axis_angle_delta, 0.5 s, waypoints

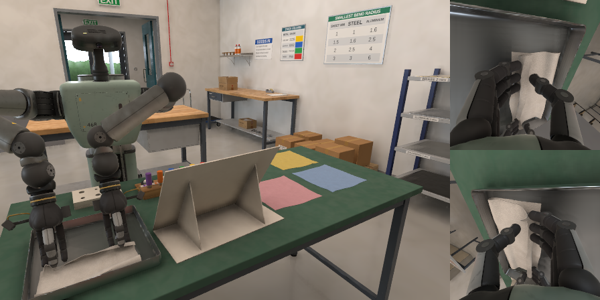R 627 -165 42, 42 7 -90, -89 -13 -43, 14, tips 0 -17 145, 23 15 146, 0 15 147, -23 15 146. L 604 1 39, 42 6 -91, 90 12 42, 14, tips 0 16 145, 23 -15 147, 0 -15 146, -23 -15 147. Base. Camera 1372 21 537, -88 36 -30, 38 92 0

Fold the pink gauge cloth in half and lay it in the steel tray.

right position: -2.0 -0.3 0.5; rotation: -0.05 1.00 0.00 2.8; gripper: 2.5; thumb: 0.0 -0.6 0.0; index: 0.0 0.5 0.0; middle: 0.0 0.5 0.0; ring: 0.0 0.5 0.0
left position: -2.0 -0.3 0.4; rotation: -0.13 0.99 -0.01 3.1; gripper: 2.4; thumb: 0.0 0.6 0.0; index: 0.0 -0.5 0.0; middle: 0.0 -0.5 0.0; ring: 0.0 -0.5 0.0
